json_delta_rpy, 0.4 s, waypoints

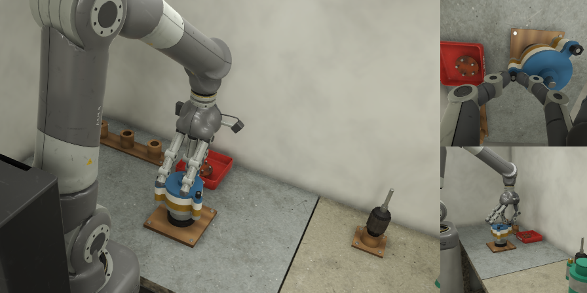R 459 -57 151, 0 0 -100, -100 -1 0, 7, tips 0 -17 176, 30 126 156, 0 14 179, -30 126 155. Camera -376 -415 853, 77 28 -58, 41 -90 11

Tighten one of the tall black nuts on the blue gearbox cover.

{"arm": {"position": {"x": 0.1, "y": -0.1, "z": -0.1}, "rotation": {"roll": 0.0, "pitch": 0.0, "yaw": -1.6}, "grip": 0.00, "thumb": {"thumb_x": 0.0, "thumb_y": 8.8, "thumb_z": 0.2}, "index": {"index_x": 0.0, "index_y": 0.1, "index_z": -0.1}, "middle": {"middle_x": 0.0, "middle_y": -2.0, "middle_z": -3.5}, "ring": {"ring_x": 0.0, "ring_y": 0.1, "ring_z": -0.1}}}
